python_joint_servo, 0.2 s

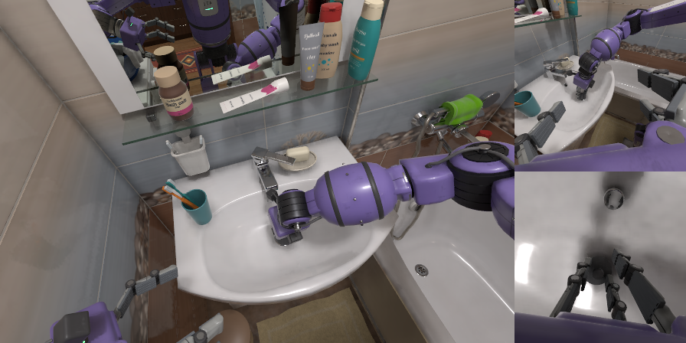R joints 81 36 -85 90 -127 66 79, 576 0 830, 30 1 -96, 4 -100 0, 34. L joints -16 68 31 133 126 -54 142, 359 213 1147, 34 -84 -42, -85 -46 25, 128. Torso joints 511. Camera 239 112 1541, 64 -11 -76, -27 -96 -10
right.servo_j([1.406, 0.636, -1.486, 1.572, -2.214, 1.155, 1.371])
right.gripper.move(0.034)
left.servo_j([-0.277, 1.190, 0.548, 2.328, 2.191, -0.937, 2.475])
left.gripper.move(0.128)
torso.move(0.511)

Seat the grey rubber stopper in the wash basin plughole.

right.servo_j([1.409, 0.639, -1.484, 1.579, -2.211, 1.160, 1.372])
